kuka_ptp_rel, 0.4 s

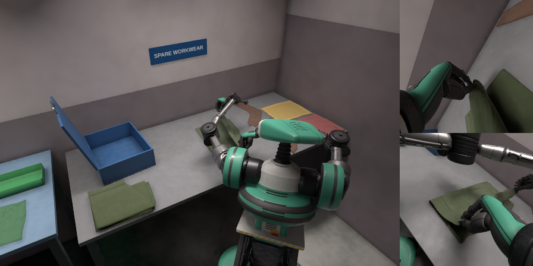R joints 119 9 -84 102 -87 52 -153, 391 221 81, -18 15 -97, 31 95 9, 0, tips 13 40 124, 21 52 126, 5 60 124, -13 51 122, -28 53 109. L joints 112 45 -75 62 35 -81 39, 748 466 113, 0 41 -91, -84 -49 -22, 0, tips 16 -41 124, 22 -55 125, 3 -48 126, -12 -47 122, -27 -49 110. Torso joints 89. Base. Camera -825 -4 1003, 77 32 -55, 35 -94 -4

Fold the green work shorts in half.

R: PTP_REL {A1 -3.83, A2 2.55, A3 -0.90, A4 0.47, A5 0.15, A6 -2.43, A7 -1.14}
R: GRIP(0.0)
L: PTP_REL {A1 -2.06, A2 -6.47, A3 -2.32, A4 -6.46, A5 -4.12, A6 0.17, A7 2.43}
